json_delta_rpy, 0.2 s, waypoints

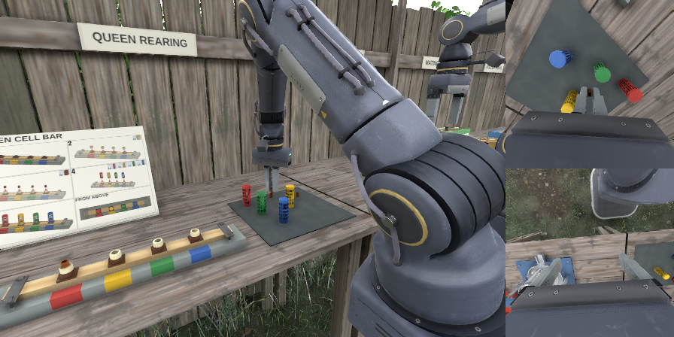R 279 -281 265, 0 0 -100, 0 100 0, 110. L 509 136 78, 0 0 -100, 80 59 0, 11. Base. Camera -71 500 339, 85 -44 -28, -47 -88 -3

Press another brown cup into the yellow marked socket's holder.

{"right": {"position": {"x": 0.2, "y": -0.2, "z": -0.1}}, "left": {"position": {"x": -5.3, "y": 22.9, "z": 42.4}, "rotation": {"roll": 0.0, "pitch": 0.1, "yaw": 4.0}, "grip": 0.06}, "base": {"forward": -0.1, "left": 0.0, "turn_left": 0.0}}
